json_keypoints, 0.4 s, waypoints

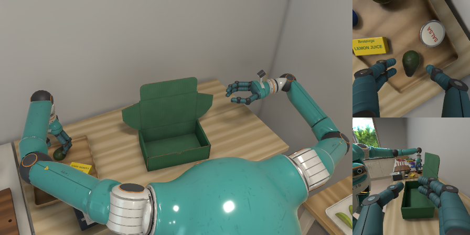R 471 -230 272, 0 100 -8, 100 0 -1, 29, tips 0 -24 145, 12 22 146, -12 22 146. L 570 453 77, 0 0 -100, 58 81 0, 62, tips 0 40 146, 12 -39 147, -12 -39 146. Base. Camera -389 269 1028, 71 -23 -67, -28 -96 3
{"right": {"points": [471.0, -349.1, 281.8, 446.7, -229.5, 272.0, 495.4, -229.6, 271.5], "thumb": [0.0, -23.9, 145.1], "index": [11.5, 21.8, 146.2], "middle": [-11.5, 21.9, 146.1]}, "left": {"points": [570.5, 453.2, 197.1, 594.2, 486.6, 77.1, 546.3, 419.8, 77.2], "thumb": [0.0, 40.0, 145.6], "index": [11.5, -39.4, 146.7], "middle": [-11.5, -39.2, 146.5]}, "base": [0.0, 0.0, 0.000]}

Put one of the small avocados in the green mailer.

{"right": {"points": [470.8, -349.1, 282.1, 446.1, -229.5, 272.2, 495.8, -229.6, 271.7], "thumb": [0.0, -23.9, 145.3], "index": [11.5, 22.7, 146.4], "middle": [-11.5, 22.8, 146.2]}, "left": {"points": [569.9, 454.7, 149.0, 594.5, 488.2, 29.0, 545.4, 421.7, 28.9], "thumb": [0.0, 40.2, 145.6], "index": [11.5, -39.7, 146.6], "middle": [-11.5, -39.5, 146.5]}, "base": [0.0, -0.1, 0.000]}
